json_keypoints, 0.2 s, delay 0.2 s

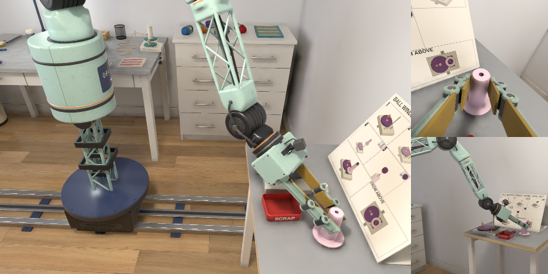R 945 -693 853, 67 -50 -56, -60 -80 0, 37. Camera 646 -1202 1457, -4 82 -58, 100 5 0
{"arm": {"points": [865.0, -633.0, 919.7, 962.2, -669.8, 853.2, 928.0, -715.4, 853.0]}}

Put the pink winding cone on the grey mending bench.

{"arm": {"points": [865.4, -632.3, 912.2, 951.4, -683.9, 845.5, 939.4, -699.9, 845.4]}}
